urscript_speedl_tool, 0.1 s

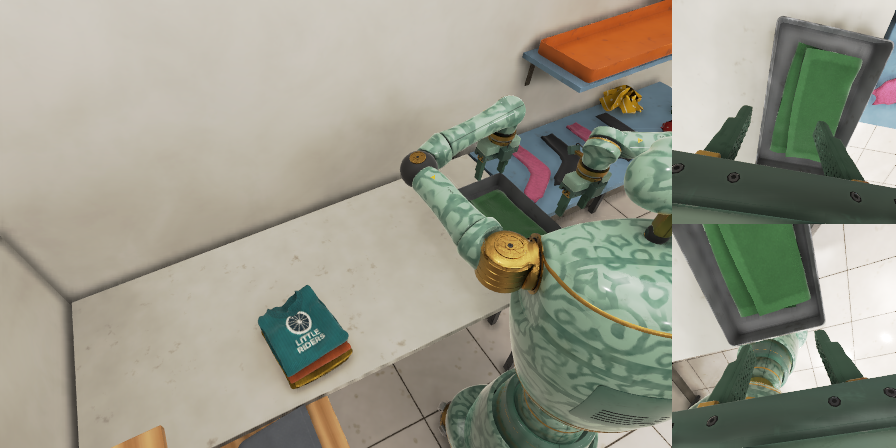R 584 895 808, -4 100 -3, 93 5 37, 65. L 396 882 950, -3 100 0, 92 3 38, 68. Base. Camera 1914, -5 75 66, 100 6 0

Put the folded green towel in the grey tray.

speedl(in_tool([-0.071, -0.003, -0.045, -0.04, 0.02, 0.00]), a=5) # right
rq_move(97) # right
speedl(in_tool([-0.070, -0.152, -0.023, 0.00, -0.03, 0.06]), a=5) # left
rq_move(98) # left
set_base([0.000, 0.000, 0.00])
